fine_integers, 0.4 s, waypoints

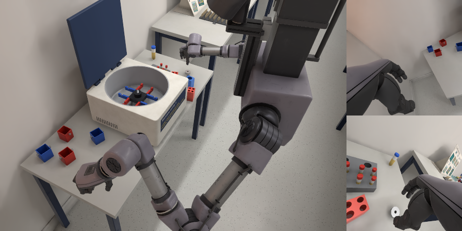R 394 -727 134, -6 -2 -100, 53 -85 -1, 56, tips 15 11 124, 24 83 125, 5 82 125, -11 40 66, -27 38 59. L 505 401 399, 0 0 -100, -100 0 0, 55, tips 15 -12 124, 24 -82 125, 5 -82 125, -11 -40 66, -27 -37 59. Base. Camera 213 812 1183, 11 -69 -71, -98 -19 4
39373,-72658,13419,30181,8577,-960,5649,1502,1101,12425,2374,8261,12515,500,8239,12511,-1130,3996,6581,-2706,3765,5923,50500,40080,39933,22233,-22176,-33,5497,1526,-1184,12406,2366,-8193,12548,500,-8171,12530,-1129,-3992,6580,-2698,-3727,5930,0,0,0

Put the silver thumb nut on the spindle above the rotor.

37548,-76339,5481,30646,6768,39,5697,1505,1017,12450,2380,8232,12541,500,8228,12512,-1128,3995,6565,-2686,3708,5930,50470,40095,39924,22236,-22177,-49,5500,1448,-1183,12401,2361,-8233,12547,500,-8154,12527,-1140,-3990,6590,-2725,-3721,5939,-1,-4,0
